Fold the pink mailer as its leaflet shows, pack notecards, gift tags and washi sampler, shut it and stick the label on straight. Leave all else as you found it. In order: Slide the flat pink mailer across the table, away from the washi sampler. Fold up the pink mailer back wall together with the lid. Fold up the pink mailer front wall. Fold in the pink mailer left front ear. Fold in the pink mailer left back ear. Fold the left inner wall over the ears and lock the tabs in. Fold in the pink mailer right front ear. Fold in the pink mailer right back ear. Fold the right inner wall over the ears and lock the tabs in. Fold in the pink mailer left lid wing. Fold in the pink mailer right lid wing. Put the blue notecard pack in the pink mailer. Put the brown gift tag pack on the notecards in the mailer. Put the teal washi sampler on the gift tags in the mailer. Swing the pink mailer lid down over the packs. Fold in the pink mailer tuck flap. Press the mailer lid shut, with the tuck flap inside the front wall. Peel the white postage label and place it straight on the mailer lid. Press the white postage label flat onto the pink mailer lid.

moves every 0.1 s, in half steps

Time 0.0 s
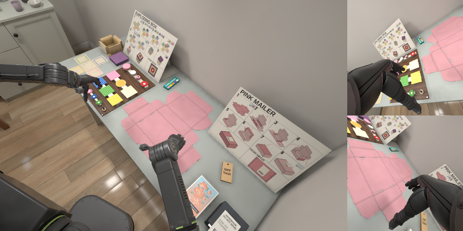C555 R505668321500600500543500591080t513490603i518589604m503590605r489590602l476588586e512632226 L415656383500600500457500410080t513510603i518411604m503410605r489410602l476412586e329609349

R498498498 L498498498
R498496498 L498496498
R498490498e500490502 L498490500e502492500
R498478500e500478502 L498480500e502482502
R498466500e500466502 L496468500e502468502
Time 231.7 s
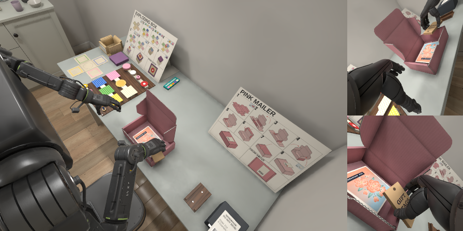C555 R485687330512599510573485567045t513509605i517569605m503566605r490562601l477564592e459656235 L429681374514599502402514483080t513510603i518411604m504410605r490410602l477412586e332617388

R453512605498502506500
R471522602493500510500
R487538581491500513500t499519497i500490499r500498500
R494552558489500515500
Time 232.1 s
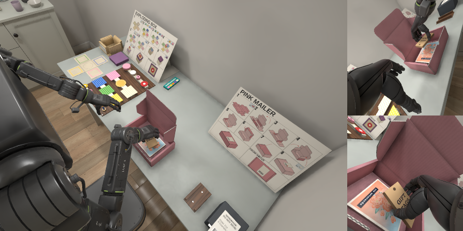C555 R479691348508600507574490566045t513509605i517569605m503566605r490562602l477564592e454659254 L429681374514599502402514483080t513510603i518411604m504410605r490410602l477412586e332616388

R498564530489500513500
R501564514491500511500
R502546504495500508500
hold
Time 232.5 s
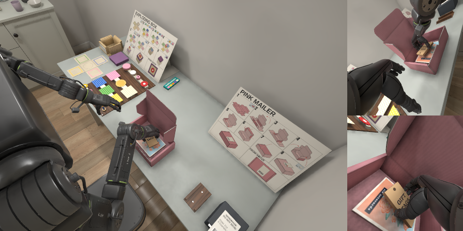C555 R478701352501600501575499567045t512509604i517569605m503566606r490563602l477564592e454660260 L429681374514599502402514483080t513510603i518411604m504410605r490410602l477412586e332617388

R500508498
hold
hold
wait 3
R500498496
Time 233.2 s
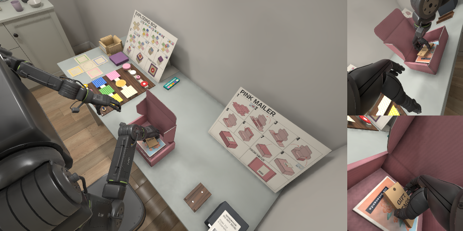C555 R478702352500600501575500567045t512509604i517569605m503566606r490563602l477564592e454660260 L429681374514599502402514483080t513510603i518411604m504410605r490410602l477412586e332616388

Rt502519497m501493498
hold
hold
hold
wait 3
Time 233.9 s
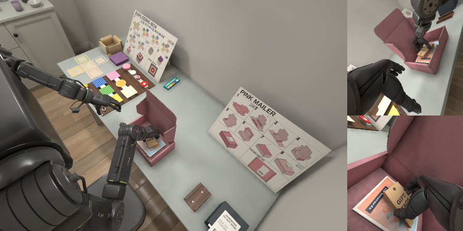C555 R478702352500600501575500567045t513509604i517569605m504566605r490562602l477564592e454660260 L429681374514599502402514483080t513510603i518411604m504410605r490410602l477412586e332616388

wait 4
R500500498
R500504496
R500508496
R500512496
R500512498
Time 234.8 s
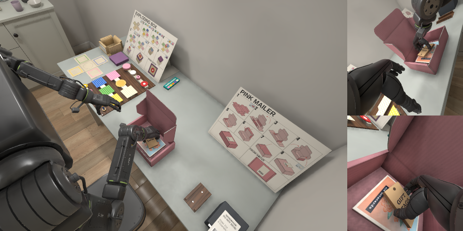C555 R479704352500600501575500567045t513509604i517569605m504566605r490562602l477564592e454660260 L429681374514599502402514483080t513510603i518411604m504410605r490410602l477412586e332616388

R498510498
R498508498
R498508498
R500508498
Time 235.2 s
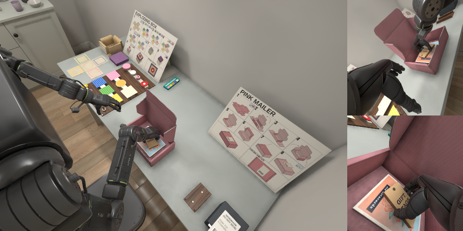C555 R478705352500600501575499567045t513509604i517569605m504566605r490562602l477564592e454660260 L429681374514599502402514483080t513510603i518411604m504410605r490410602l477412586e332616388

R500498498
hold
hold
hold
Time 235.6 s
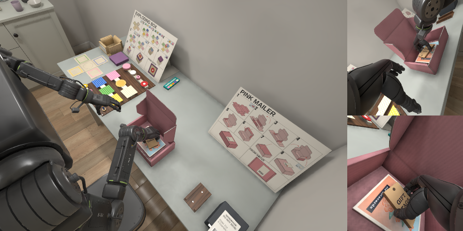C555 R479705352500600501575500567045t513509604i517568605m504565605r490562602l477564592e454660260 L429681374514599502402514483080t513510603i518411604m504410605r490410602l477412586e332617388

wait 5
Rt499519497r501498500
Rt499513499i500494500m500496499r501499500
R500500496t500503500i500498500m500499500r500499500
Rt500499500i500501500m500501500r499500500l500501500
Rt500499500i500501500m500501500r499502500l500502500
Rt500499500i500502500m500502500r500503500l500503500
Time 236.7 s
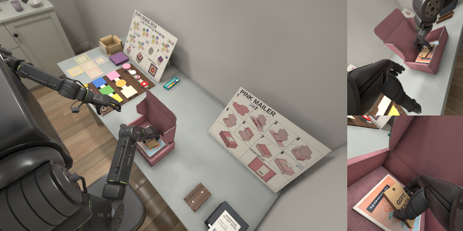C555 R479705352500600501575500567049t513506604i517570605m504567605r489564602l477565592e454660260 L429681374514599502402514483080t513510603i518411604m504410605r490410602l477412586e332616388

Rt500498500i500503500m500503500r500503500l500503500
Rt500494500i500507500m500508500r500509500l500509500
Rt500493500i500507500m500509500r500512500l500512499
Rt500496500i500504500r500511500
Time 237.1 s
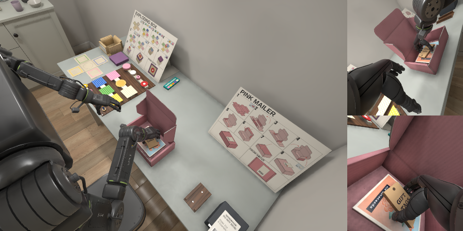C555 R479705352500600501575500567062t513501605i517577605m503575605r489574602l477576591e454660260 L429681374514599502402514483080t513510603i518411604m504410605r490410602l477412586e332616388

Rm500504500
Rl500502499
hold
hold
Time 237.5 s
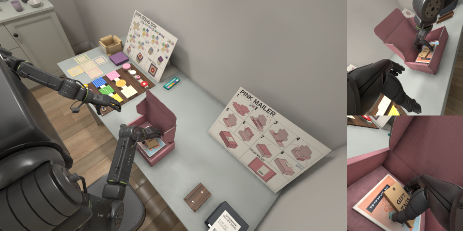C555 R479705352500600501575500567064t513501604i517577605m503577605r489578602l477579590e454660260 L429681374514599502402514483080t513510603i518411604m504410605r490410602l477412586e332616388

hold
Rl500499500
hold
Rl499500500
hold
R498490498 L500498506t500491501i500504501m500505500r500504500l500503502
R498466498 L498500530502496502500t500490501i500509501m500510500r500509500l500507504
R497440490502500496500 L494500556504494504500t500490501i500513501m500513500r500511500l500509504
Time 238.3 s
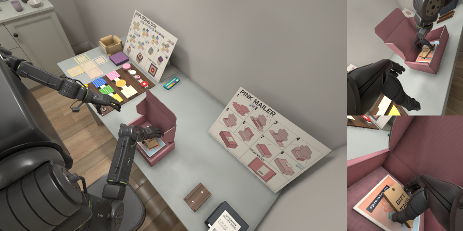C555 R478704352500600501575500567064t513501604i517577605m503577605r489578602l476579590e454660260 L429681376513599503402514483076t513504604i518415605m504415605r490414602l477415587e332616389

R494416466509500489500 L493500574506492504500t500493500i500506500m500506500r500510500l500504502
R490410435513498481500 L493500582506492504500i500505500m500505500r500504500l500503501
R490424399515500479500 L493500580506492504500t500493500m500501500r500503500l500502501
R500448378515500483500e501478364 L493500582506492506500t500499500m500502500
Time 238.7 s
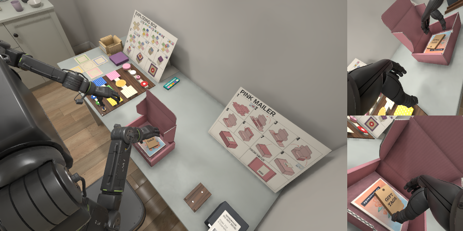C555 R478690344508599507574489567064t513501604i517577605m503577605r489578602l476579590e452659249 L427682389510599506403511479060t513497604i518424605m504423605r490423602l477421590e332611392

R528472372509500489500e523466361 L493500582506492506500
R558486377504498494500 L495500584506492506500
R582494385500494498500 L495500584506492506500
R587496391500490500500 L495502584506492506500
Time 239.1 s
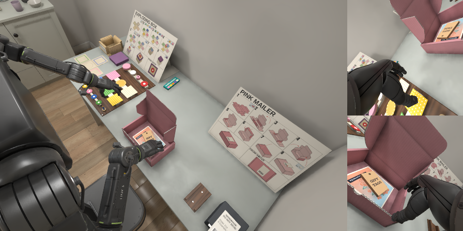C555 R485686323512599511573483567064t513501604i517577605m503577605r489578602l476579590e458653227 L426682403506599508404508475060t513496604i518424605m504424605r490424602l477423591e334607395

R583494397500482500500 L493502582506492506500
R568490408500474500500e593398398 L493500582506492504500
R545486429498464500500 L493500582506492504500
R523484449498456502500 L493500582506490506500
